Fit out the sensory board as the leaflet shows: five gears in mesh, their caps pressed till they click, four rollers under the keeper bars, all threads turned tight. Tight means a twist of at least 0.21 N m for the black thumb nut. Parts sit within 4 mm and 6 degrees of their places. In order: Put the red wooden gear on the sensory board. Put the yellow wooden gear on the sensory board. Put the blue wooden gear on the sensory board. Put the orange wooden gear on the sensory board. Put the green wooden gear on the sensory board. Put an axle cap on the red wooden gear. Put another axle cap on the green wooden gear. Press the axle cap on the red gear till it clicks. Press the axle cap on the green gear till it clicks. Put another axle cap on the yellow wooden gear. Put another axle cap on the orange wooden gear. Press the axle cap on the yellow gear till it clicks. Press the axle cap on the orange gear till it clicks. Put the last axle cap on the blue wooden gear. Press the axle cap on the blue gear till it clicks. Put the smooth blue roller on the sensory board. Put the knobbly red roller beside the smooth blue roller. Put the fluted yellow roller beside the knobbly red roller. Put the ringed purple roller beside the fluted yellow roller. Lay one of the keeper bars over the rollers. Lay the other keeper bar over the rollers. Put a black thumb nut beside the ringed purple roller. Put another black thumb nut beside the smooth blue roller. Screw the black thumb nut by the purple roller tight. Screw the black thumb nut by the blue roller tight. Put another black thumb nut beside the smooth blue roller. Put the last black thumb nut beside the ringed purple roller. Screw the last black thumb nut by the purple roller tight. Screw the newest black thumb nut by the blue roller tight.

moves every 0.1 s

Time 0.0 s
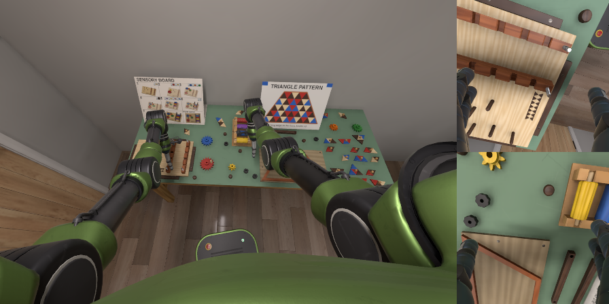C561 R528710385500600500484500599126t500425646i512574647m488574647e539624322 L420711367500600500516500401126t500575645i512426647m488426647e430624303

R500499498t500501500i500499500m500499500 L500499498t500499500i500501500m500501500
R500495505505505500500t500509500i500491500m500491500 L498496505504497503500t500491500i500509500m500509500
R500489515513512499500t500512500i500488500m500488500 L493490516511492507500t500488500i500512500m500512500
R502479522520523499500t500511500i500489500m500489500 L487481527519483512500t500489500i500511500m500511500
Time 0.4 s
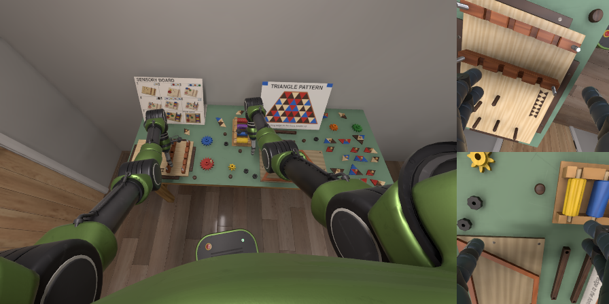C561 R529709388501600508491492599112t500435646i512564647m488564647e540626319 L418709370495600507521507403113t500566646i512436647m488436647e430626302

R505471523523534498500t500510499i500490499m500490499 L481471533526473516500t500489500i500511500m500511500
R508465517522543500500t500511500i500489500m500489500 L478463532528464518500t500489500i500511500m500511500
R509462510518549501500t500511500i500489500m500489500 L477458527529457516500t500489500i500511500m500511500
R509462500513551504500t500512500i500488500m500488500 L479456519527453512500t500489500i500511500m500511500
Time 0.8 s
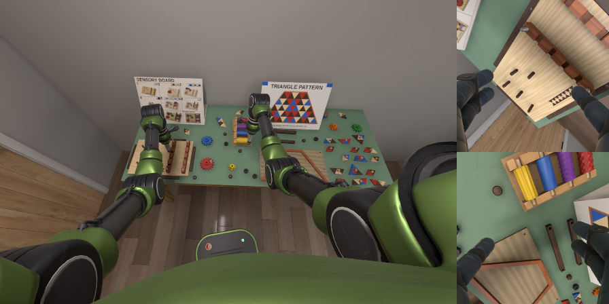C561 R531697395511595529539469587087t500447646i512551647m488551647e542635309 L410697382468590529553543427088t500553646i512448647m488448647e432633294

R507463493508551507500t500511500i500489500m500489500 L482456512526451508500t500489500i500511500m500511500
R504464485503551510500t500511500i500489500m500489500 L490458505524450503500t500489500i500511500m500511500
R501464478500550512500t500511500i500488500m500488500 L498461499523450499500t500489500i500511500m500511500
R497465468496548514500t500512500i500488500m500488500 L509466494521450494500t500489500i500512500m500512500
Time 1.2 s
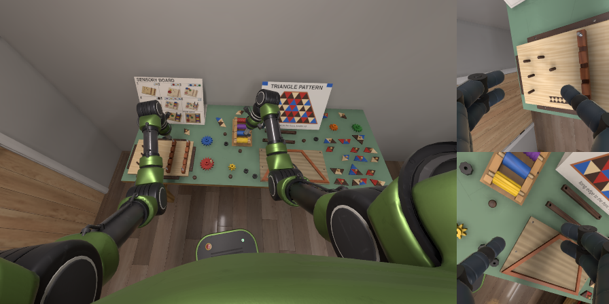C561 R532685390517596524584473548061t500460646i512538647m488538647e545640301 L406683384448580528579558481062t500540646i512461647m488461647e434638287

R492468458493546516500t500512500i500488500m500488500 L519471491519450489500t500488500i500512500m500512500
R487475448490541517500t500504500i500497500m500497500 L532478488517451484500t500492500i500508500m500508500
R485483442487535516500t500508498i500493499m500493499 L543486486515453480500t500492498i500506499m500506499
R485491443488525513500t500505500i500496500m500496500 L554493485512455477500t500496500i500504500m500504500
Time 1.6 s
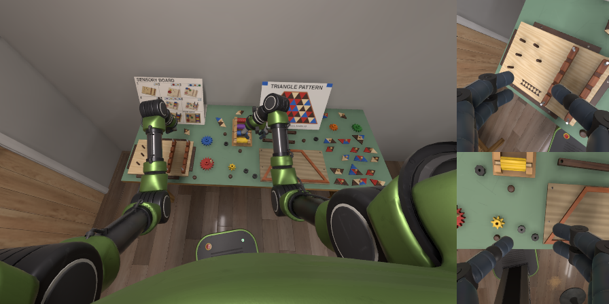C561 R528677373506600507600494506043t500470645i512530647m488530647e547645289 L417676380451586514583541539042t500529645i512471647m488471647e437641282

R488495451491516509500t500508498i500494499m500494499 L562498483508457474500t500493498i500506499m500506499
R492498465495509505500t500516496i500487497m500487497 L568501484506461472500t500486496i500512497m500512497
R495499481t500504499i500496499m500496499 L572502485504466471500t500497499i500503499m500503499
Rt500496502i500501501m500501501 L572500488502471472500t500503502i500498501m500498501
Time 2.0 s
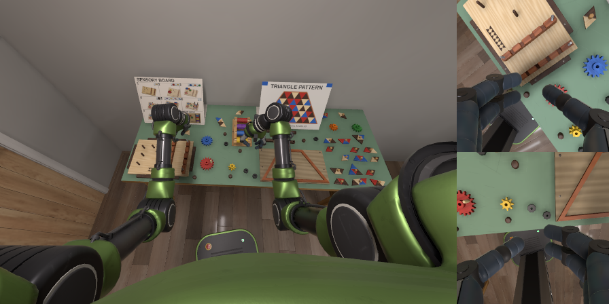C561 R525676362500600501600500495023t500481643i512521645m488521645e548649279 L441676375476597504565513575025t500521643i512478645m488478645e441643277

L571498490500476474500
Ri500504501m500504501 L563497492499484480500
L553497495499492486500t500502500
L536498496
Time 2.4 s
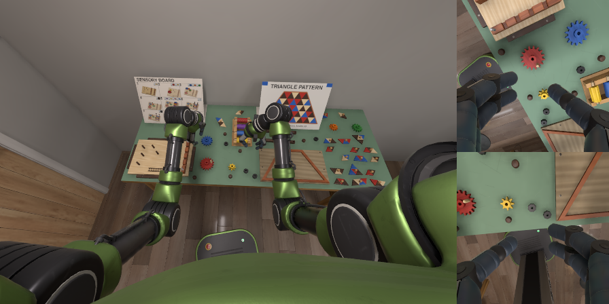C561 R525676362500600500600500495036t500473646i512526646m488526646e548649279 L462676373498600500552501585036t500527646i512474647m488474647e444644275

L519499497
hold
hold
hold
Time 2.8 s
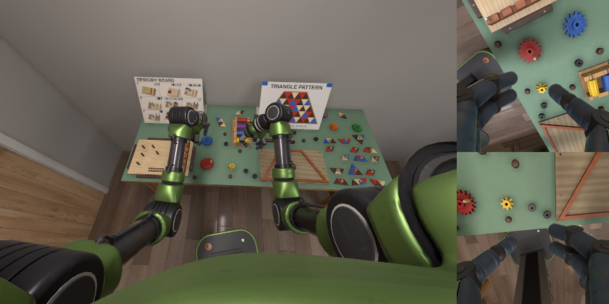C561 R525676362500600500600500495036t500473646i512526646m488526646e548649279 L465676373499600500552500585036t500527645i512474647m488474647e445644275

R500499499
hold
R500498498
L499499498
hold
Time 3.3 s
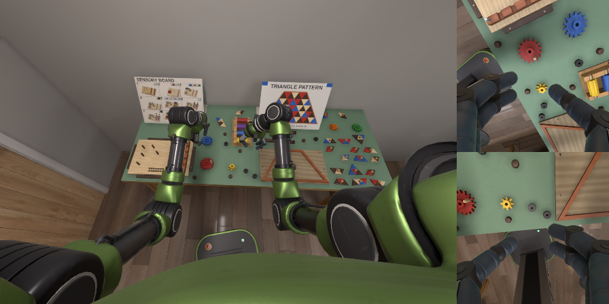C561 R525676362500600501600500495036t500473646i512526646m488526646e548649279 L465676373499600500552500585036t500527645i512474647m488474647e445644275

R500499498
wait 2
L500499499
R500501499 L500501499
R500506499e500506502 L500505499e500505502
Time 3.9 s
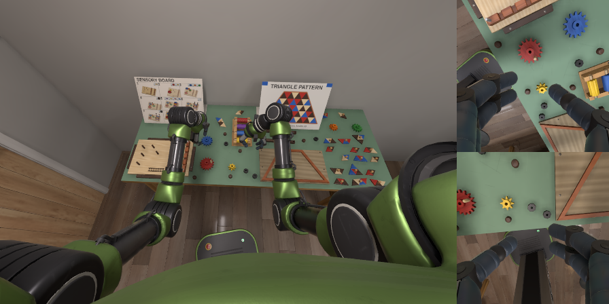C561 R525676362500600500600500495036t500473646i512526646m488526646e548649279 L465676372499600500552500585036t500527645i512474647m488474647e445644275

R500513499e500513502 L500512499e500513502
R500520498e500521502 L500520499e500521502
R499526499e500525501 L500526499e500525501
R499531499e500526500 L500531499e499526500
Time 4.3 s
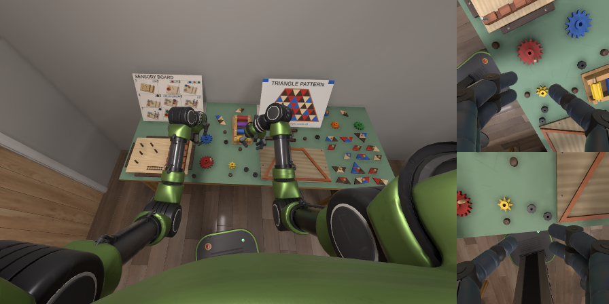C561 R525676362500600500600500495036t500473646i512526646m488526646e548647279 L465676373499600500552500585036t500527645i512474647m488474647e445643275

R499530499e500526501 L499530499e499526500
R500528498e500526501 L499528498e500526501
R500525498e500526502 L499526498e500526501
R500526499e500526502 L500526498e500526501
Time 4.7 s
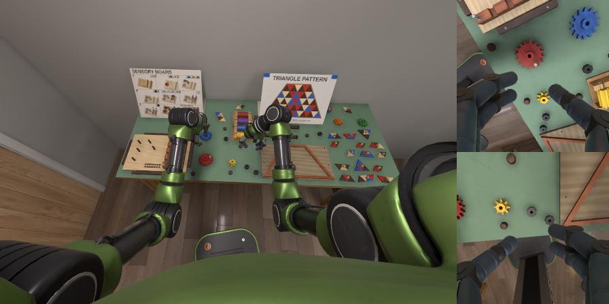C561 R525677362500600500600500495036t500473646i512526646m488526646e548648279 L465677372499600500552500585036t500527645i512474647m488474647e445643274

R500526499e500526502 L500526499e500526502
R500526499e500526502 L500526499e500526502
R500526499e500526502 L500526499e500526502
R500525499e500526502 L500525499e500526502
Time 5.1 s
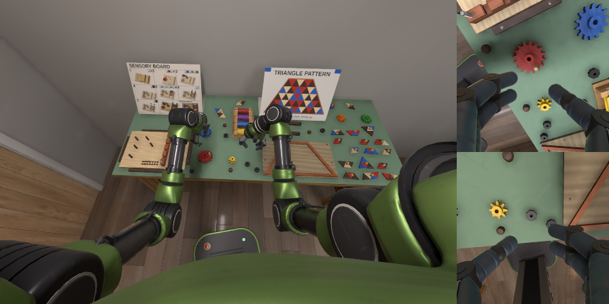C561 R525678362500600500600500495036t500473646i512526646m488526646e548648279 L465677372499600500552500585036t500527645i512474647m488474647e445643274

R500526499e500526502 L500525499e500526502
R500525499e500526502 L500525499e500526502
R500525499e500526502 L500525499e500526502
R499525499e500526502 L499525499e500526502
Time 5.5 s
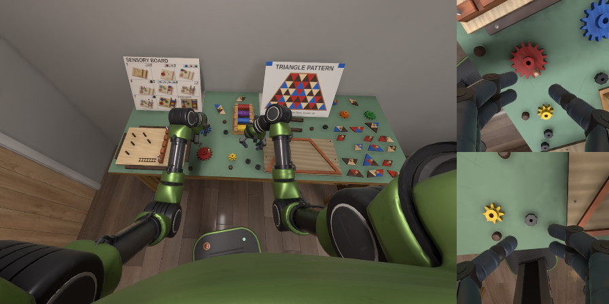C561 R525677362500600500600500495036t500473646i512526646m488526646e548648279 L465677373499600500552500585036t500527645i512474647m488474647e445643274

R499522499e500526503 L499523499e500526502
R499517499e500524504 L499517499e500523503
R500510499e500516504 L500510499e500515503
hold
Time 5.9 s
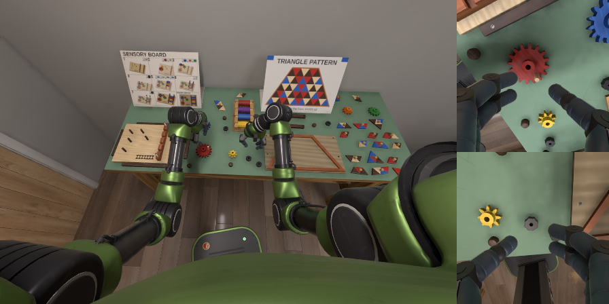C561 R525676362500600500600500495036t500473646i512526646m488526646e548648279 L465675372499600500552500585036t500527645i512474647m488474647e445644275

hold
hold
L500517496
L499534495500500499500
L499545493
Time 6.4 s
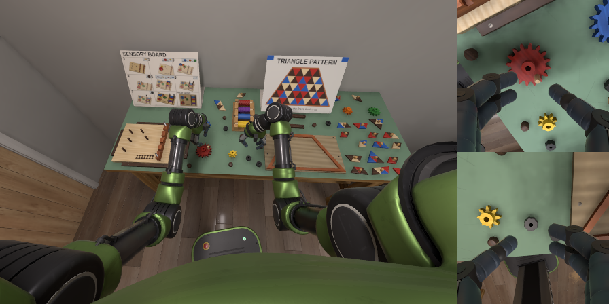C561 R525676362500600500600500495036t500473646i512526646m488526646e548649279 L465680372500600500552500585036t500527645i512474647m488474647e445645274

L499544494
L499538495
L500533496t500496500i500505500m500505500
L500525497t500489500i500511500m500511500
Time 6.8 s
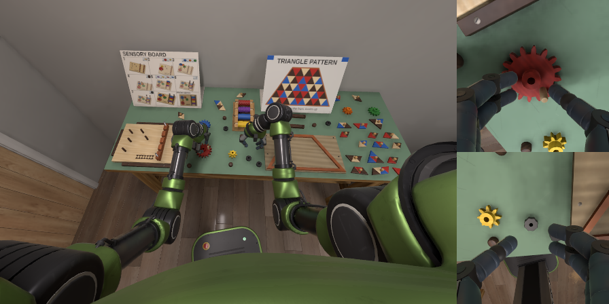C561 R525676362500600500600500495036t500473646i512526646m488526646e548649279 L465694371500600500552500585035t500527645i512474647m488474647e445646270

L500517498t500494499i500505499m500505499
L500509499t500498500i500503500m500503500
Lt500499500i500502500m500502500
Lt500489497i500509498m500509498
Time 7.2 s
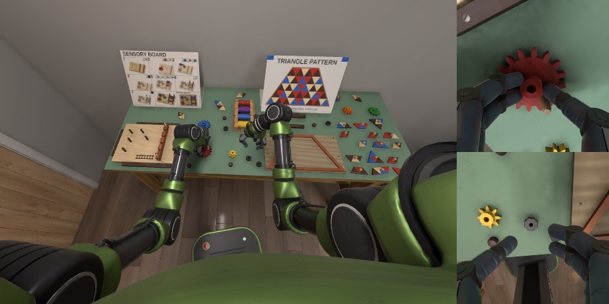C561 R525676362500600500600500495036t500473646i512526646m488526646e548649279 L465698370500600500552500585023t500521645i512481647m488481647e444646270

L499501499t500480492i500516494m500516494
Lt500477489i500519492m500518492
L499500499t500480491i500517493m500514494
L500495499t500481492i500517494m500512496
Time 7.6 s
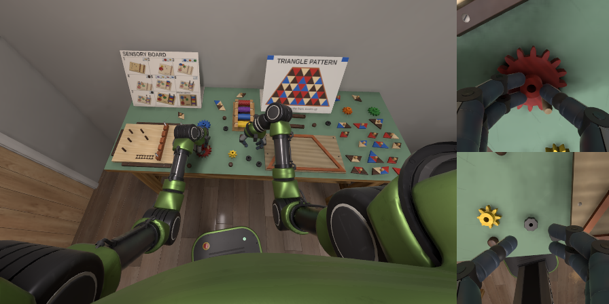C561 R525676362500600500600500495036t500473646i512526646m488526646e548649279 L465698371500600500552500585014t500516644i512483646m488487645e444646270

L500489499t500482492
L500478499t500488496i500513496m500505499
L500469499t500490497i500513496m500504499
L500464499t500491497i500512496
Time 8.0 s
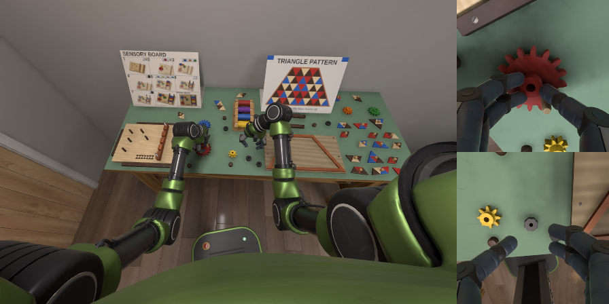C561 R525676362500600500600500495036t500473646i512526646m488526646e548649279 L465693370500600500552500585014t500516644i512482647m488487645e445646270

L500465499t500492497m500504499
L500475499i500511496m500503499
Lt500493497
Lm500502499
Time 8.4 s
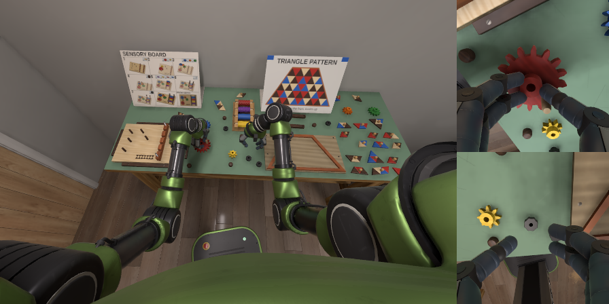C561 R525676362500600500600500495036t500473646i512526646m488526646e548649279 L465684370500600500552499585015t500516644i512482647m488487646e445646271

Lt500493498i500510497
hold
Li500510496
R492499499500499500500 L494494502501500500500t500492497i500511496m500503499
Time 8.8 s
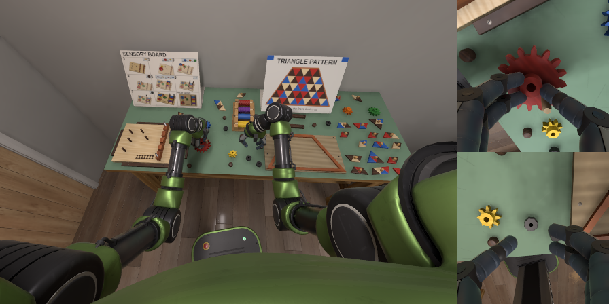C561 R525676362500600500600500495036t500473646i512526646m488526646e548649279 L465684370500600500552500585015t500517645i512482647m488486646e445646271

R477499501500497500500 L484486506503499500500
R460503504500493500500 L468481509505497500500
R446511506500489500500 L449482509506496501500
R446521505499489501500 L434486507505495501500
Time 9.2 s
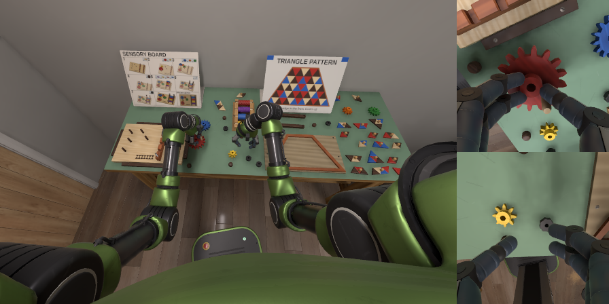C561 R514677363500600500600500502036t500473646i512526646m488526646e545648282 L456679373500600505550496587015t500516644i512482647m488486645e442645272

R456529503500491501500 L425490504503496502500
R473527501500494501500 L422494502502497503500
R488517500 L422496500
L422497499501499503500
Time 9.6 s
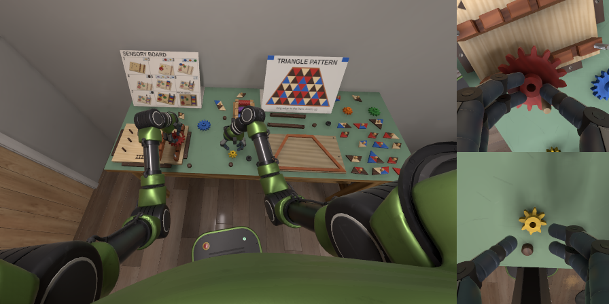C561 R503686364500600500599500510036t500473646i512526646m488526646e543647284 L431676375498600508546494588015t500516644i512482647m488486645e436645272

R500501499 L422498498501500503500
L422498497501500503500
R500500499 L421499496
L421500496500501502500
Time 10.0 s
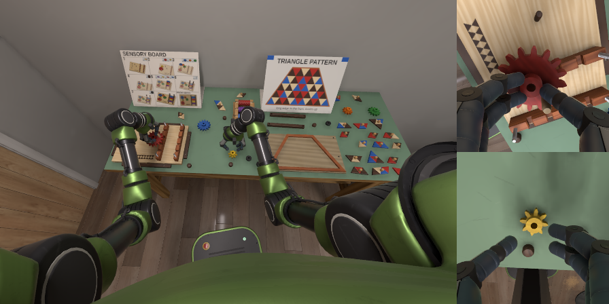C561 R502686364499600500599501511036t500473646i512526646m488526646e542647284 L404676374495599509547495588015t500516644i512482647m488486645e427643275

L421501495499501501500t500493498m500502500
L423503493498500500500
L426505491497498498500
L436509488495497497500
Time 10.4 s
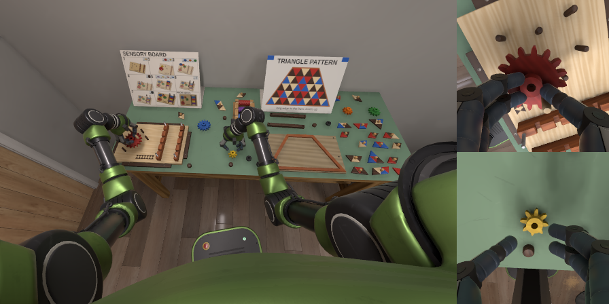C561 R502686364499600500599501511036t500473646i512526646m488526646e543647284 L377677372496600507547496588015t500517645i512482646m488486646e416638280

L450514486494496496500
L469514487494496496500t500491497i500512496m500503499
L485510492t500492497i500511496m500502499
Lm500503499
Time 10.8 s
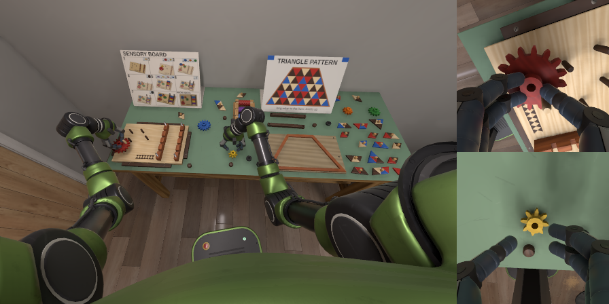C561 R503686364500600500599500511036t500473646i512526646m488526646e543647284 L364682368501600500543500590015t500517645i512482647m488486646e408633283

Lt500494498i500510497m500501500
L501498499
hold
Lt500495498
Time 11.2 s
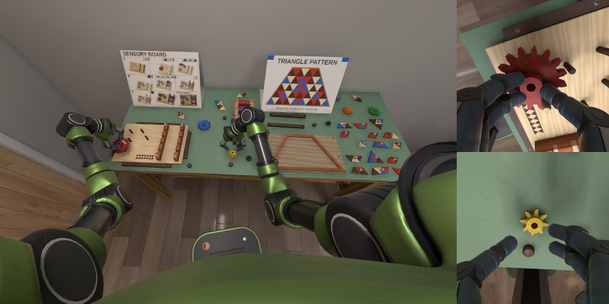C561 R503686364500600500599500511036t500473646i512526646m488526646e543647284 L363682368500600500543500590015t500517645i512482647m488486646e408633283

hold
L502499499
Li500509497
hold
L502498500
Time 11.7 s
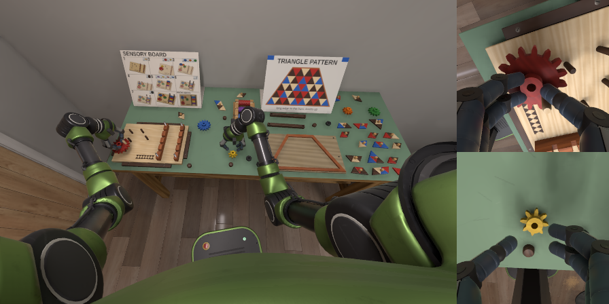C561 R503686364500600500599500511036t500473646i512526646m488526646e543647284 L364682368500600500543500590016t500517645i512482647m488486646e408633283

hold
hold
hold
L500502498498500500500
L500506497496500500500
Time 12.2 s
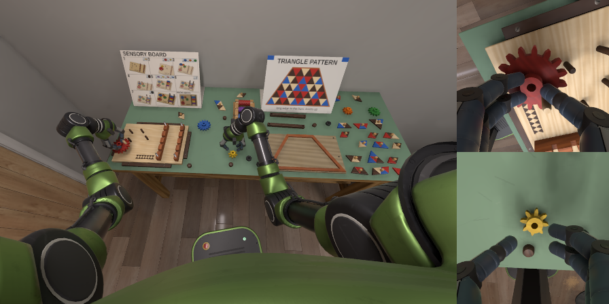C561 R503686364500600500599500511036t500473646i512526646m488526646e543647284 L364683368500600499543501590016t500517645i512482647m488486646e408633283

L500508497
L501508498
L501507499
L501506499
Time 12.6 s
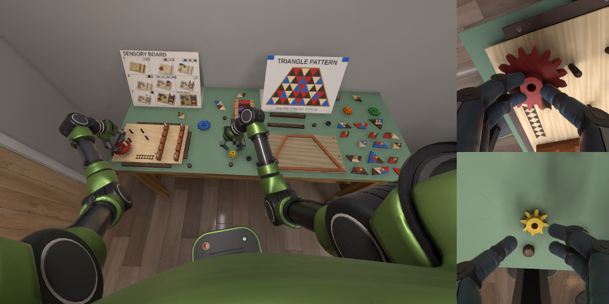C561 R503686364500600500599500511036t500473646i512526646m488526646e543647284 L364686368500600496543503590016t500517645i512482647m488486646e407632284

hold
hold
hold
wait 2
R501511500 L501504499
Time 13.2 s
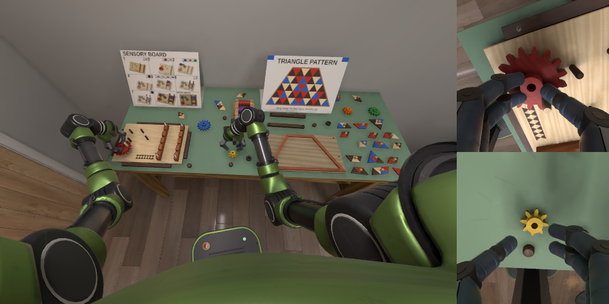C561 R503686364500600500599500511036t500473646i512526646m488526646e543647284 L364687368500600496543503590016t500517645i512482647m488486646e407633284

R502522500 L501510499
R502529499 L501515499
R502527499t500505500i500496500m500496500 L501515499
R501521499t500506500i500489500m500489500 L501512499
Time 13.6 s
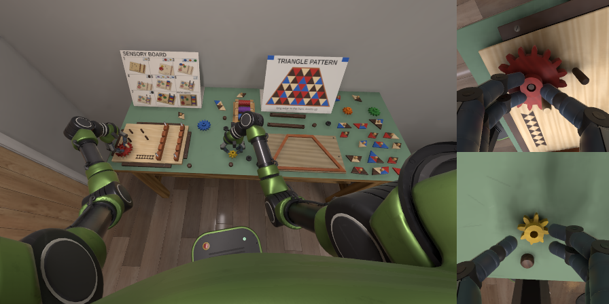C561 R503694364500600500599500511035t500474646i512525646m488525646e543647283 L364691368500600496543503590016t500517645i512482647m488486646e407633284

R501515499t500506500 L501508499
Rt500506500i500495500m500495500
Rt500502500
Rt500508498i500496499m500496499
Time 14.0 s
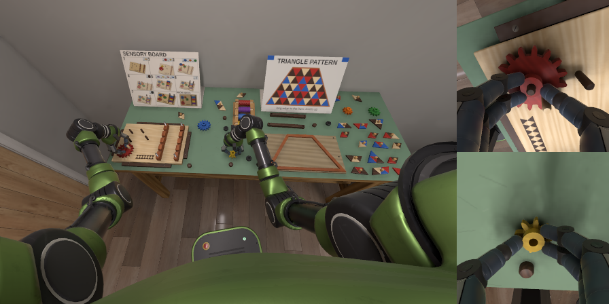C561 R503698364500600500599500511020t500480646i512517647m488517647e543647283 L364693368500600496543503590016t500517645i512482647m488486646e408633284

Rt500513495i500491497m500491497
Rt500515494i500488496m500488496
Rt500512495i500490496m500489496 Li500510496
R500495499t500511496
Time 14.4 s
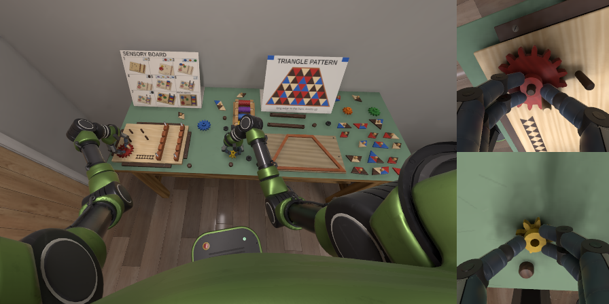C561 R503698364500600500599500511015t500484645i512515646m488516646e543647283 L364693368500600496543503590016t500517645i512482647m488486646e407633284

R500489499t500510496i500491497
R500478499t500509497m500490497
R501469500i500492498
R501464500
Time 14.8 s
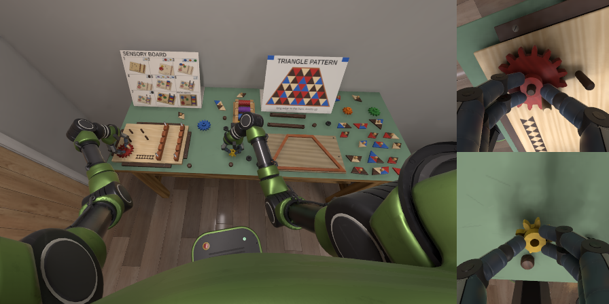C561 R503692364499600500599501511015t500483645i512515646m488516646e543647283 L364693368500600496543503590016t500517645i512483646m488486646e407633284

R501465499500500499500m500491497
R501476499t500508497i500493497
R501487499m500492497
Rt500507498i500494498 Lt500494498
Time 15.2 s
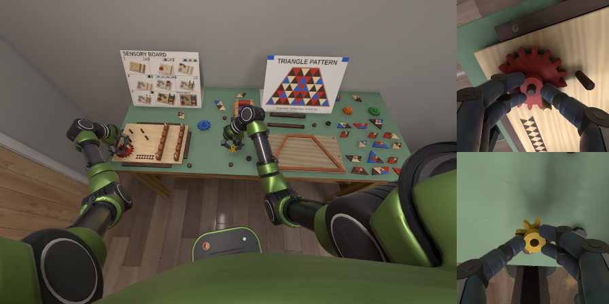C561 R503683364500600500599500511015t500483645i512515646m488516646e542647285 L364693368500600496543503590016t500517645i512483646m488486646e408633284

Ri500495498m500493498
Ri500494498 Lm500501499
hold
hold
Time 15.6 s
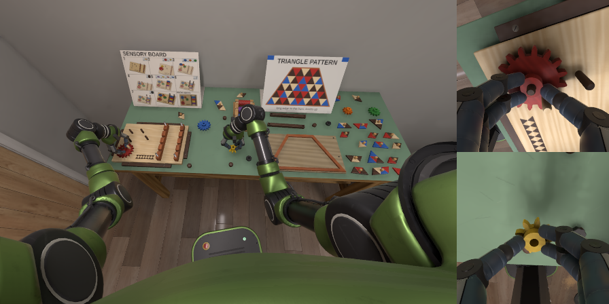C561 R503683364500600500599500511016t500483645i512515646m488516647e542647285 L364693368500600496543503590016t500517645i512483646m488486646e408633284

R492488497 Lt500495499i500508498
R481477495500501501500t500507498i500495499 Lt500498499i500503499
R461471490500502501500 Lt500501500i500499500m500499500
R445474485500503500500 Lt500502500i500498500m500498500
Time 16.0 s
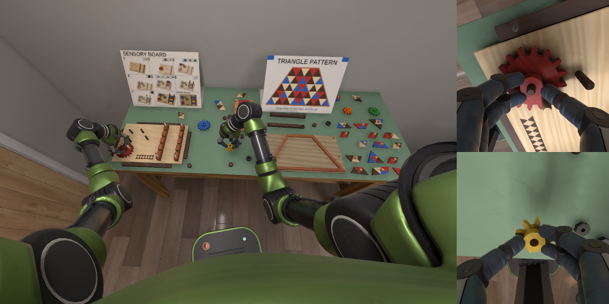C561 R497678363500600500600500510016t500483645i512515647m488516647e540646286 L364693368500600496543503590017t500518645i512481647m488486646e407633284

R431481482500504500500t500506498i500495498m500494498 Lt500504500i500497500m500496500
R425488481500504500500i500496498 Lt500504500i500496500m500495500
R422494480500505501500t500505498m500495498 Lt500505500m500492500
R422497480500505501500 L501497499m500494501
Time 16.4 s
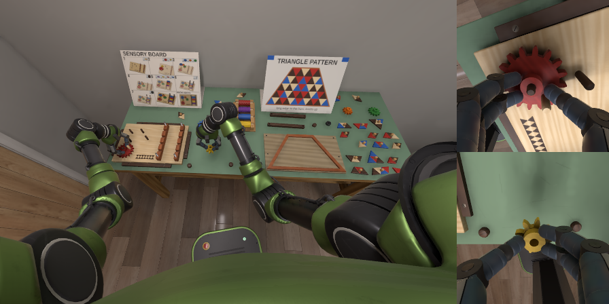C561 R473673357501600500600499505016t500482645i512515646m488516647e532644288 L364693368500600496543503590026t500522645i512478647m488481646e408633284

R422498480500505501500 L501488499
R422498480500504501500t500507498m500494498 L502476498500502500500t500501501
R424499480501504501500t500508497i500494498m500493497 L505461495501508500500
R428499481501503501500t500509497m500492497 L510452490502516500500t500503501i500497500m500497500
